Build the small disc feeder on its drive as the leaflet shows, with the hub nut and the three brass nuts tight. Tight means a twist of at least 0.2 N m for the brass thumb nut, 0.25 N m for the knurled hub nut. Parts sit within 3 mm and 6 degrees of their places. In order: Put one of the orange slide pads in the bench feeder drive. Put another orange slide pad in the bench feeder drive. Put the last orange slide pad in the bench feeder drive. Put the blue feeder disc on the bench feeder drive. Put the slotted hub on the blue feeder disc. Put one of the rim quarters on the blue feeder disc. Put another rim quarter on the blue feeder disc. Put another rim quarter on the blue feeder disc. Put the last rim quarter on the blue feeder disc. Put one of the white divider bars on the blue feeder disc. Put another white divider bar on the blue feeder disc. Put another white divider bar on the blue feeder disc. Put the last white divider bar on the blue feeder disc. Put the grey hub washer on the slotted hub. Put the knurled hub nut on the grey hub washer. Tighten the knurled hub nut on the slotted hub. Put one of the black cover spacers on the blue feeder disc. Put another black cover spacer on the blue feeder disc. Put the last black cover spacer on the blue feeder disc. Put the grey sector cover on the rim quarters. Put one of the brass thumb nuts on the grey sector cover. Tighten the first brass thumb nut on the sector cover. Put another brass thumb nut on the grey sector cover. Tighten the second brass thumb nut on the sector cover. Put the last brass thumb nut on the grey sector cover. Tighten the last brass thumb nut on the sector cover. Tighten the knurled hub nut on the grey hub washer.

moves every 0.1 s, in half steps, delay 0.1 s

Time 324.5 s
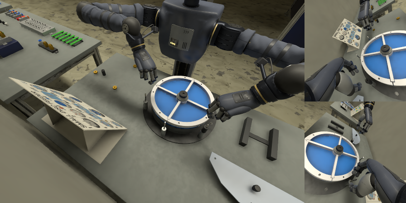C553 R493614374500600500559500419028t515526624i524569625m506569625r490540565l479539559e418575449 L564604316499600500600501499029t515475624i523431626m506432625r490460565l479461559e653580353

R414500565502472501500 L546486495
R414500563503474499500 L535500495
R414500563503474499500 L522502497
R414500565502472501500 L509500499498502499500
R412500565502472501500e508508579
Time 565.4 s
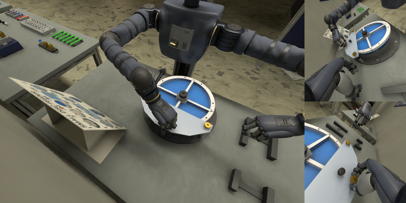C553 R515629320500600500579500439017t515531623i524563625m506565625r490540564l479539557e453588399 L595618303500600500596500473036t515479624i524428626m506428626r490460566l479461559e657585358

Ri499491498m500490497r500500497l501501497
Rr500500497
Rr500500497l500500498
Rm500490496r500500497l500500498
hold
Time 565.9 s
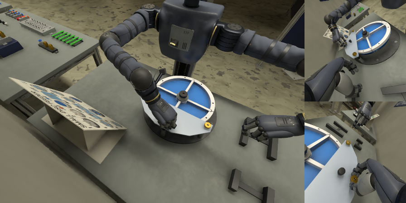C553 R516629320500600500579500439018t515531624i524562625m506564625r490540559l479540554e453588399 L595618303500600500596500473036t515479624i524428626m506428626r490460566l479461559e657585358

Rr500501498l500501498
R500498500499504502500
R502498501500518500500
R501500503500530500500r499501499l500501499
R501498503500536500500t502520493
R502498501500538500500r500501499l500501499
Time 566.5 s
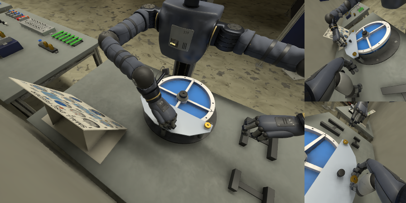C553 R516629320500600500569500428017t513531624i524562625m507565625r490541557l478541552e451586401 L595618303500600500596500473036t515479624i524428626m506428626r490460566l479461559e657585358

R502498501500538500500t506521493i498492497m499488495r500501499
R502498501500538500500t508525491i498491496m499486494
R500498500499538502500t509528489i498490496m499484493r500501499
R498500499499538502500m499483493
R499498497500538500500i499492497m498483492
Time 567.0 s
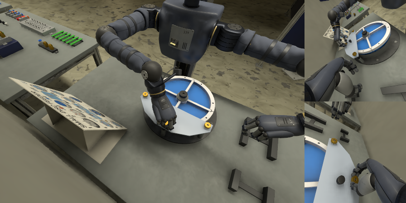C553 R517629320500600500540500408016t513532623i523559624m507566625r490543556l478542551e451581401 L595618303500600500596500473036t515479624i524428626m506428626r490460566l479461559e657585358

R497498497500538500500m498482492e513480492
R496498499500538500500 L498500499
R494498498500540500500t509527489i498494498
R492500497502540501500t504526489i498494498m498479491
R490500499501540503500t500523490m498478490e520482490
